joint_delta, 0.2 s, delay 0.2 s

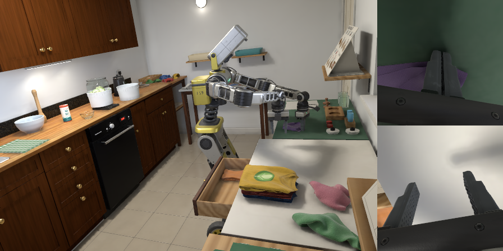R joints 87 55 -100 114 83 -79 -25, 398 -225 897, 1 0 -100, 99 -10 1, 60. L joints 67 0 -75 42 66 -82 15, 550 21 816, -1 -4 -100, -44 -90 4, 1. Torso joints 426. Base. Camera 364 -1817 1501, -28 91 -31, 96 25 -14

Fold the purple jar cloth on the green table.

L500498500500499499503499 B500500500
